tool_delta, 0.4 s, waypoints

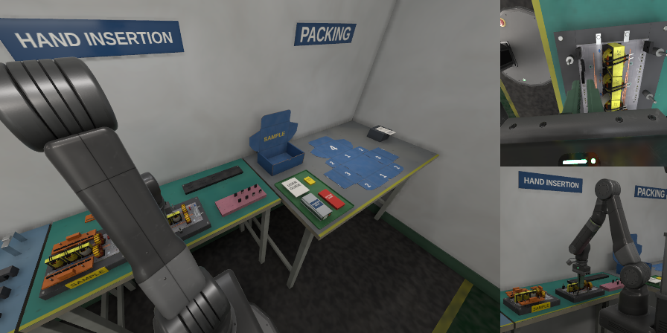R -334 621 400, 0 100 0, -52 0 86, 9. Base. Camera 701, 0 62 79, 100 0 0

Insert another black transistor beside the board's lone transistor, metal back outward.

R427510466500500500503 B500500500
